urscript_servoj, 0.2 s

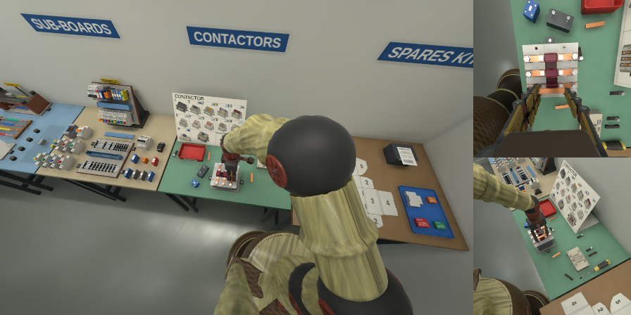R joints -52 9 40 98 0 33 -56, 337 389 127, 0 0 -100, 95 30 0, 55. Torso joints 261. Camera 34 225 933, 43 20 -88, 43 -90 0
servoj([-0.9007, 0.1541, 0.6904, 1.7191, 0.0046, 0.5710, -0.9776])
rq_move(148)
set_torso([0.261])

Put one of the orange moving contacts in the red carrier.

servoj([-0.8948, 0.1603, 0.6953, 1.7175, 0.0199, 0.5598, -0.9964])
rq_move(158)
